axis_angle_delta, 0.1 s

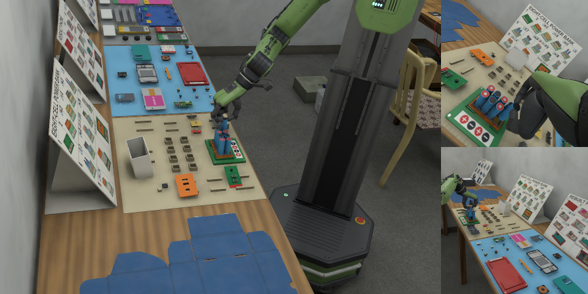R 437 -376 100, 1 -1 -100, 72 -70 2, 6, tips 18 32 106, 18 60 108, 6 45 62, -10 43 56. Base. Camera 1647 34 922, -77 -26 -59, -39 92 10

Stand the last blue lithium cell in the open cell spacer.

position: 0.0 0.1 -1.5; rotation: 0.01 0.00 1.00 2.0; gripper: 0.0; thumb: 0.0 0.6 -0.3; index: 0.1 -0.7 -0.4; middle: 0.0 0.0 0.1; ring: 0.0 0.0 0.0
base: 0.0 0.0 0.0
